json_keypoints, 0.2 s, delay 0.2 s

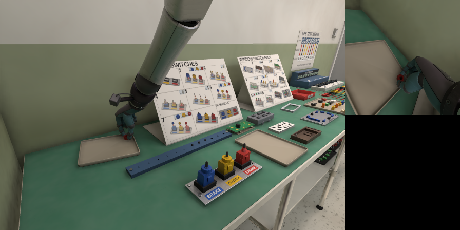R 729 -222 19, 0 0 -100, 99 -12 0, 7, tips 15 32 124, 16 65 125, 6 44 71, -10 40 63, -21 39 57. Base. Camera 265 191 330, 50 -78 -36, -84 -54 0
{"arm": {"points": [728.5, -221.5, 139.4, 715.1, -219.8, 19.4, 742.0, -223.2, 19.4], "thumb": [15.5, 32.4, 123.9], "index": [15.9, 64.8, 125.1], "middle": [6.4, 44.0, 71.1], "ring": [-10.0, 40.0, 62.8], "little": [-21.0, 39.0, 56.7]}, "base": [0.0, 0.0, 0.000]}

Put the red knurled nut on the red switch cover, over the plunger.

{"arm": {"points": [716.9, -217.0, 201.3, 707.1, -215.7, 81.3, 726.9, -218.2, 81.3], "thumb": [15.5, 41.5, 121.8], "index": [17.2, 54.3, 122.4], "middle": [6.4, 44.1, 67.1], "ring": [-9.9, 39.9, 58.8], "little": [-20.6, 39.1, 53.0]}}
